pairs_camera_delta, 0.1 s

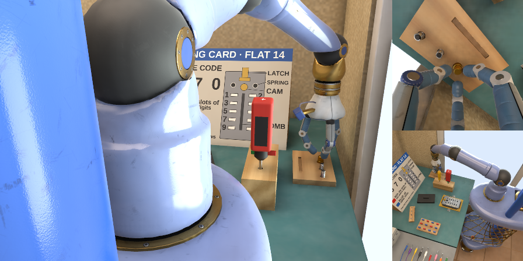R 316 49 918, 4 93 36, -3 -36 93, 21, tips 0 -19 147, 16 9 146, -16 9 147. Base. Camera 1197, -4 -93 -36

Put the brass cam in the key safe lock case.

position x=+0 y=+10 z=+4 grip=+1 thumb thumb_x=+0 thumb_y=+0 thumb_z=+0 index index_x=+0 index_y=+0 index_z=+1 middle middle_x=+0 middle_y=+0 middle_z=+0
